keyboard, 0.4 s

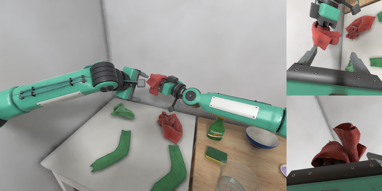R 58 259 609, -67 -10 73, -71 -17 -68, 4. L -7 262 517, 52 52 68, -32 85 -41, 92. Base. Head 12 30. Camera 1405, 0 50 86, 100 0 0

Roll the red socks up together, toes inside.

R> a2 f41 s3 i1 l3 L> d5 f10 w10 k7 e2 j6 z3
